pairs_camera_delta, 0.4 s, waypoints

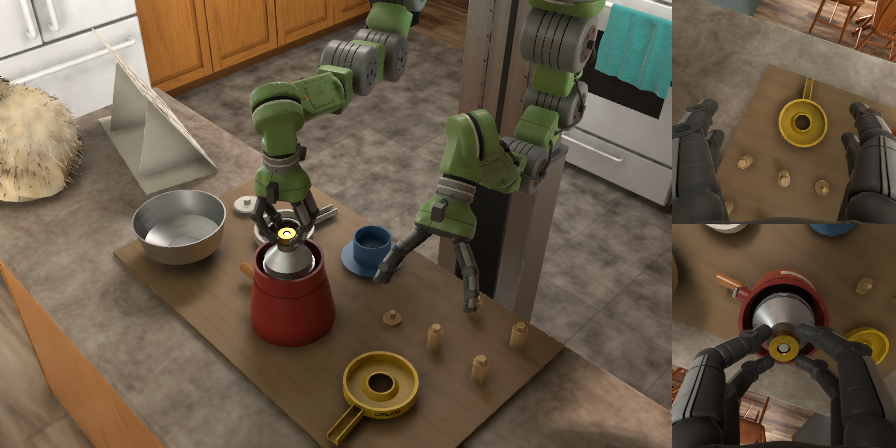R -88 15 1317, 2 78 63, 94 19 -27, 22, tips 18 -19 147, 18 19 147, -18 19 146, -18 -19 147. L 143 105 1164, -28 96 3, -89 -27 36, 126, tips 18 74 147, 18 -75 146, -18 -75 146, -18 74 146. Base. Camera 1057, -1 -78 -63

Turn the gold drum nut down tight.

R: position x=-1 y=+1 z=+1 rotation rx=-0.7 ry=-40.8 rz=-32.8 grip=-1 thumb thumb_x=+0 thumb_y=-1 thumb_z=+0 index index_x=+0 index_y=+0 index_z=+0 middle middle_x=+0 middle_y=+1 middle_z=+0 ring ring_x=+0 ring_y=+0 ring_z=+0 | L: position x=+0 y=+0 z=+0 rotation rx=+0.2 ry=+0.5 rz=-0.1 thumb thumb_x=+0 thumb_y=-1 thumb_z=+0 index index_x=+0 index_y=+0 index_z=+0 middle middle_x=+0 middle_y=+0 middle_z=+0 ring ring_x=+0 ring_y=+0 ring_z=+0 | base forward=+0 left=+0 turn_left=+0.0
